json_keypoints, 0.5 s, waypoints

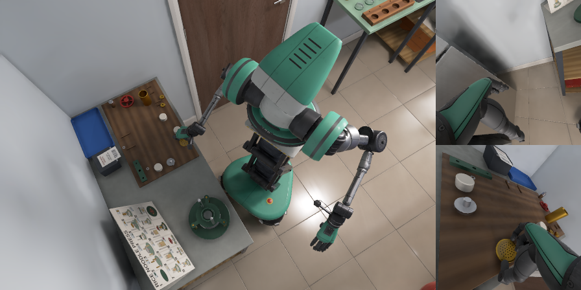R 256 -426 17, -1 0 -100, 43 -90 0, 30, tips 16 16 108, 16 78 108, 6 44 68, -10 41 61, -21 40 55. L 226 441 121, -1 -1 -100, -98 -18 1, 96, tips 15 12 123, 21 -101 126, 4 -106 126, -13 -107 122, -28 -104 102. Base. Camera 599 243 1609, -26 -29 -92, -65 76 -5
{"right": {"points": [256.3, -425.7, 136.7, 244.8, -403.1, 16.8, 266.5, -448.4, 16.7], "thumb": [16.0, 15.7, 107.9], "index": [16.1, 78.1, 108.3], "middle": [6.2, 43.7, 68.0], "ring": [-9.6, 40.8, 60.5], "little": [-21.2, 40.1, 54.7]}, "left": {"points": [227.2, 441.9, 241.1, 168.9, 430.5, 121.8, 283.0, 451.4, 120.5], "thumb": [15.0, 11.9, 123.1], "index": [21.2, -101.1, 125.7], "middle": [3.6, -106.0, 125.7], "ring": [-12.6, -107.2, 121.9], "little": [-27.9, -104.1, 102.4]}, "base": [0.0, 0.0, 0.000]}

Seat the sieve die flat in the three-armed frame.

{"right": {"points": [256.7, -426.2, 154.5, 248.2, -410.1, 34.6, 263.8, -441.9, 34.4], "thumb": [16.0, 22.2, 105.9], "index": [17.0, 71.1, 105.7], "middle": [6.2, 44.8, 63.6], "ring": [-10.2, 42.5, 57.1], "little": [-21.4, 41.6, 52.2]}, "left": {"points": [226.9, 442.1, 241.1, 168.7, 430.7, 121.7, 282.8, 451.5, 120.4], "thumb": [15.0, 12.0, 123.5], "index": [21.3, -104.9, 124.7], "middle": [3.7, -106.2, 125.7], "little": [-27.8, -104.4, 102.5]}, "base": [-0.1, 0.8, 0.001]}
